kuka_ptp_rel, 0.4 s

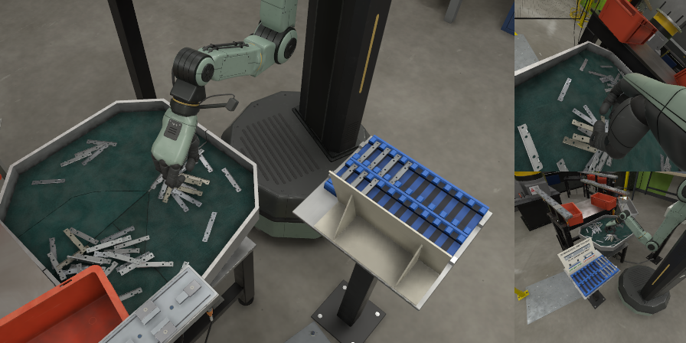R joints -28 0 121 5 -85 -6, 480 252 67, -1 1 -100, 82 58 0, 6, tips 22 38 129, 24 75 131, 8 52 89, -13 48 80. Torso joints 452. Base. Camera 620 923 1010, -26 -52 -81, -89 45 -1

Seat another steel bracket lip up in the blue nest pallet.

PTP_REL {A1 3.73, A2 2.17, A3 -4.65, A4 1.10, A5 2.14, A6 -1.64}
GRIP(6.3)
